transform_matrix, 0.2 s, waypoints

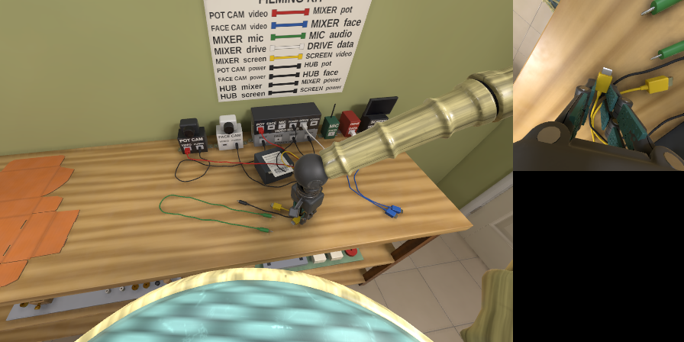R 491 -133 24, 7 -8 -99, 78 62 0, 20. Base. Head 3 48. Camera 129 3 636, 67 3 -75, 5 -100 0
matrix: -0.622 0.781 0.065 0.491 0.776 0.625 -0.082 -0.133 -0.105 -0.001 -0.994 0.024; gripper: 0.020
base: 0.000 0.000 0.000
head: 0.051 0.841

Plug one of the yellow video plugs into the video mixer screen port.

matrix: -0.587 0.807 0.061 0.499 0.802 0.590 -0.093 -0.141 -0.112 -0.006 -0.994 0.048; gripper: 0.000
